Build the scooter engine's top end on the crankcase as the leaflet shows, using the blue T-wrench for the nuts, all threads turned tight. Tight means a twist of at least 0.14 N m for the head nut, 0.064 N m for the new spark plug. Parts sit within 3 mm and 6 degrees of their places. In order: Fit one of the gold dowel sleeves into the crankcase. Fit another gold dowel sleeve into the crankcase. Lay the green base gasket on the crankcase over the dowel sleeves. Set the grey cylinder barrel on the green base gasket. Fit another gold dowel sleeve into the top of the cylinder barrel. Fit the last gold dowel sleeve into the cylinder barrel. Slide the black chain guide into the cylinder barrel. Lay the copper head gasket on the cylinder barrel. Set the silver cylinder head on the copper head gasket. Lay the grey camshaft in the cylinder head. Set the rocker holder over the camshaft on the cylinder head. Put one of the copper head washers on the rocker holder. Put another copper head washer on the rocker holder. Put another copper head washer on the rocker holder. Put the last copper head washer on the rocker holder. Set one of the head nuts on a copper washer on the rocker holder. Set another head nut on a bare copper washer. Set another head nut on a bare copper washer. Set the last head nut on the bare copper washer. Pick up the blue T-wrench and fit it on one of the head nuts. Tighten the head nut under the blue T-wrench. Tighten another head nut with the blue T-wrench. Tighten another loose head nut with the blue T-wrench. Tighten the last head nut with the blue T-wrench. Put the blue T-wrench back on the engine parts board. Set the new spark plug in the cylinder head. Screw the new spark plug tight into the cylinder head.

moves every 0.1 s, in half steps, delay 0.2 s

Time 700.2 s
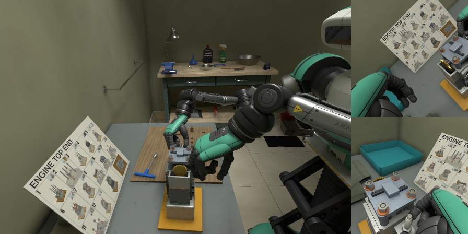C526 R502611403519588458408501461004t515533624i516560625m507543574r490540566l479539559e582594480 L518581345501600500598499478024t515472624i524434625m506433625r490460566l479461559e603546282

R512500500500610500500t503522492i504476490m500500497r500500497l500500497
R509500496500606500500t503520492i501476489m500500497r500500497
R507500495500598500500t504516494i499478490l500500498
R507500497502568502500t502507498i500491497m500500501r500500501l501500500
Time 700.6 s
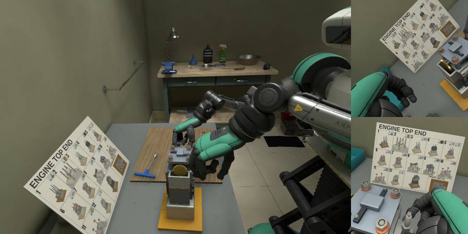C526 R503611403484588456407501536001t514536623i519560625m507543570r490540562l479540555e585601477 L518581345501600500598499478024t515472624i524434625m506433625r490460566l479461559e603546282

R504500497502532500500t500500499i502500500l500500501
R502500500502506500500t499499500i504501500
R500500502500492500500t499499500i502501500l500500501
R498498502500462500500t499498500i501501500
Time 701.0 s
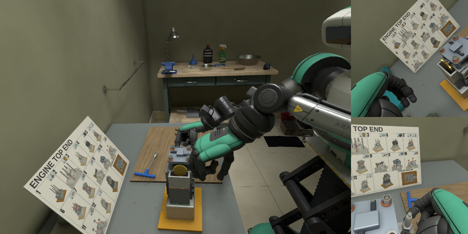C526 R503611403471588464422500563004t514534623i520562626m507543570r490540562l479540556e583601469 L518581345501600500598499478024t515472624i524434625m506433625r490460566l479461559e603546282

R494498503500426500500t500496500i501504500
R493498503500406500500t501494501i498505500m500500502r500500502l500500502
R491498506498400500500t501497501i496501500m500500503
R491494504496404501500i496499500r500500502
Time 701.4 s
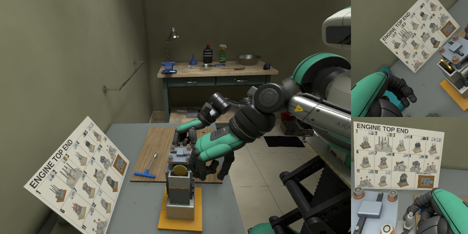C526 R503611402491589455402501521010t514530623i521566626m507543571r490540563l479539557e585600478 L518581345501600500598499478024t515472624i524434625m506433625r490460566l479461559e603546281

R490494500496414503500t501501501i496500500m499500502r500500502l500500502
R493496497498442502500t501505501i498496500
R498496498498472502500t501505500i499495500
R500498502498496500500t500503499i500497499
